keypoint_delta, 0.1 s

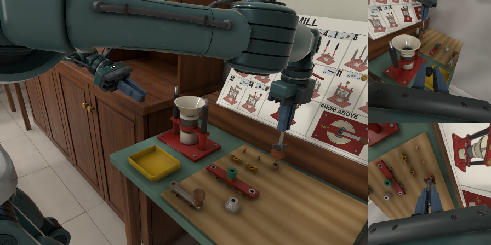R 269 319 600, 1 100 -2, 84 0 53, 7. L -116 287 702, 82 42 -38, -42 -1 -91, 17. Base. Camera 466, 2 47 88, 100 -3 0

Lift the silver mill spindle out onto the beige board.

R500510500508500505496500497 L500500500506500515492499485 B500500500
